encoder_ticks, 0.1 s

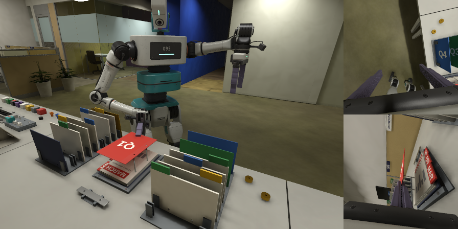R joints -17 30 -42 109 -85 -73 12, 413 -285 104, 91 -42 1, -1 -4 -100, 1. L joints 101 36 -88 83 -82 100 -103, 519 201 302, 0 0 -100, 49 -87 0, 128. Torso joints 385. Base. Camera 1130 -510 512, -81 45 -38, 48 87 1
1854,2390,1567,3292,1077,1216,2186,1,3194,2457,1050,2995,1111,3180,879,128,385,0,0,2048

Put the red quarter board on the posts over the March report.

1852,2386,1570,3291,1101,1222,2167,0,3194,2456,1050,2994,1111,3181,879,128,384,0,0,2048
